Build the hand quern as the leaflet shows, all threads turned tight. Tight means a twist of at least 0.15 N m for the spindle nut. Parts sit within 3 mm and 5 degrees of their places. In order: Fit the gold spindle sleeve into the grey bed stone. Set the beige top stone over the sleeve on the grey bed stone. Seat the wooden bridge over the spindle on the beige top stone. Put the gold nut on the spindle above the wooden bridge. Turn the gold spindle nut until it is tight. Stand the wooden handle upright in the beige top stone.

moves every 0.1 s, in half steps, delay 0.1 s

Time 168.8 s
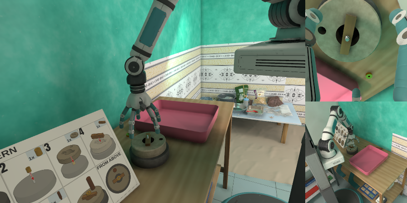C520 R478585422497600500427498568151t500416647i580474647m549568647r452567647l421474647e545444421

R441496608500524500500t500508500i490503500m494491500r506492500l510503500
R441516608500524500500t500506500i491503500m494491500r506491500l510503500
R444534600500522500500t500505500i490503500m494491500r506491500l510503500
R454552583500518497500t500506500i490503500m494491500r507491500l510503500
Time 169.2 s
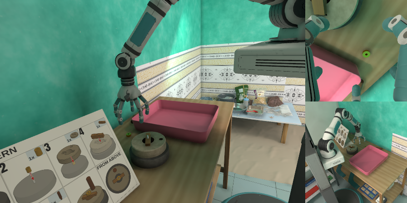C520 R464587445497600500440499580127t500427647i568478647m541557647r459557647l433478647e540457432

R466566562500514497500t500506500i491503500m494491500r507491500l510503500
R479570539501508498500t500508500i490503500m493491500r507490500l510503500
R491564520t500508500i490503500m493491500r507490500l511504500
R497546508t500509500i490503500m493491500r507490500l511504500
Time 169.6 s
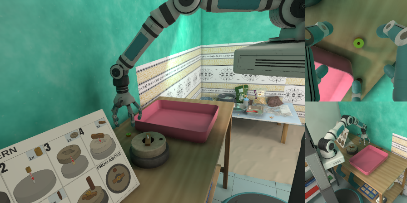C520 R458599457500600499447501585107t500434647i558481647m535548647r466547647l443481647e536474437

R502530501t500508500i490504500m493491500r507491500l511504500
R503514500t500508500i489504500m493491500r506491500l511503500
Rt500509499i489504499m497495499r502496500l505502499
Rt500510499i494502499m497495499r502496500l506502499
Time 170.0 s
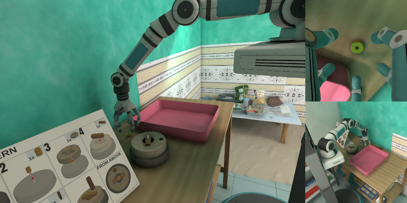C520 R457607458500600500447500585079t500445647i544486647m526536647r475535647l457486647e535481438

Rt500511500i496501500m498497500l504501500
Rt500504500i499500500m499499500r501499500l501500500
Rt500508498i485505496m491488496r509488496l514504496
Rt500501500i499500500m499499500r500499500l501500500
